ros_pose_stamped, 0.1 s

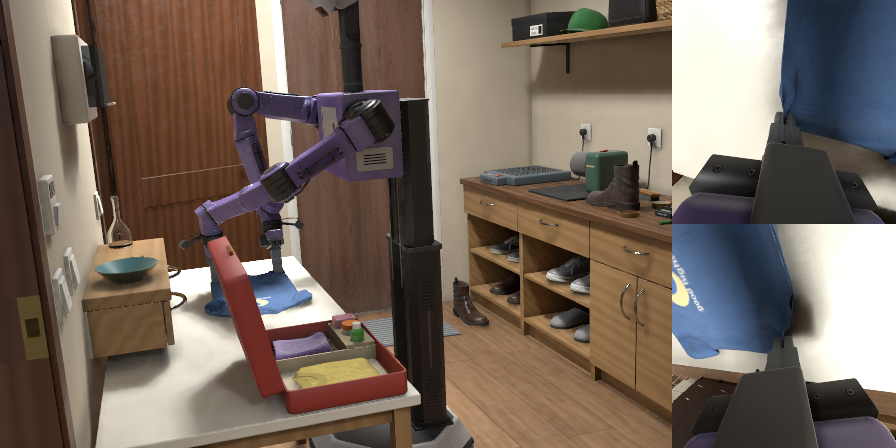R 305 -112 42, 0 32 -95, 1 -95 -32, 3. L 502 -103 42, 0 -19 -98, -1 98 -19, 4. Base. Camera 605 2077 619, -22 -96 -20, -97 24 -7
right_pose: {position: {x: 0.3048, y: -0.1120, z: 0.0415}, orientation: {x: -0.987, y: -0.006, z: 0.001, w: 0.161}}
right_gripper: {position: 0.0031}
left_pose: {position: {x: 0.5020, y: -0.1035, z: 0.0416}, orientation: {x: 0.005, y: -0.995, z: 0.095, w: 0.002}}
left_gripper: {position: 0.0037}
base: {forward: 0.0000, left: 0.0000, turn_left: 0.000}

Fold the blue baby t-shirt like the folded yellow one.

right_pose: {position: {x: 0.3049, y: -0.1313, z: 0.0266}, orientation: {x: -0.987, y: -0.005, z: 0.000, w: 0.161}}
right_gripper: {position: 0.0023}
left_pose: {position: {x: 0.5027, y: -0.1225, z: 0.0275}, orientation: {x: 0.005, y: -0.995, z: 0.103, w: -0.001}}
left_gripper: {position: 0.0026}
base: {forward: -0.0002, left: 0.0000, turn_left: 0.000}
